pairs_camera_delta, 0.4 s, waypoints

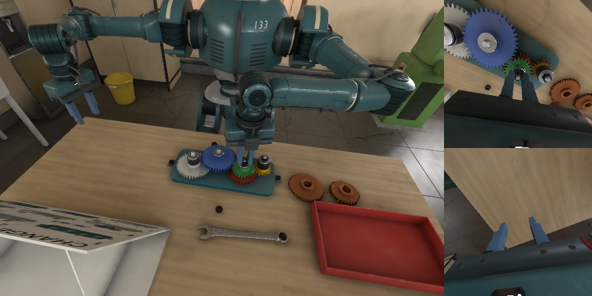R -398 -98 635, -3 71 70, -40 63 -66, 46. L 61 31 581, -3 72 70, 99 -7 10, 16. Base. Camera 502, 3 -72 -69

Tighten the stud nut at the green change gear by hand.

R: position x=+0 y=+0 z=+0 | L: position x=+0 y=+0 z=+0 rotation rx=-1.1 ry=+37.5 rz=+36.7 grip=-6 | base forward=+0 left=+0 turn_left=+0.0
